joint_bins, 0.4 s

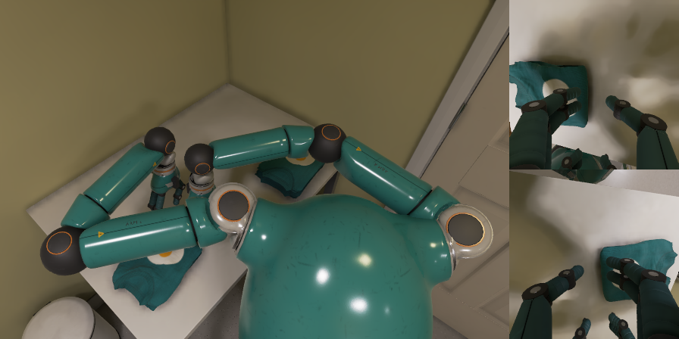R joints 143 -19 -70 63 106 -83 -42, 163 329 883, -12 5 -99, -89 44 13, 32, tips 0 -24 145, 12 25 146, -12 26 146. L joints 138 147 -103 144 -81 104 0, 213 441 878, -12 6 -99, 90 -43 -13, 35, tips 0 26 145, 12 -27 146, -12 -26 146. Torso joints 361. Base. Camera -293 143 1646, 66 7 -75, 11 -99 1

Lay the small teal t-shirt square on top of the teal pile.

132 115 130 110 129 127 121 68 128 123 129 128 131 129 128 130 129 56 129 167 129 138 84 112 64 128 124 127 128 130 127 128 130 127 128 128 128 128
